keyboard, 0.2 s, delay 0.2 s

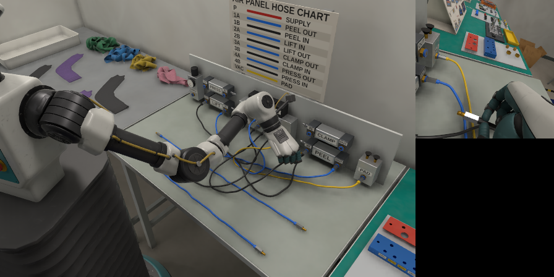R 224 763 800, 22 97 10, 44 0 -90, 0, tips 17 36 106, 19 52 108, 7 45 62, -10 43 55, -22 42 51. Base. Camera 854, -5 63 78, 100 7 0

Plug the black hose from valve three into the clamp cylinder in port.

> d14 r2 w20 q3 thumb 1 4 -4 index 1 -4 -4
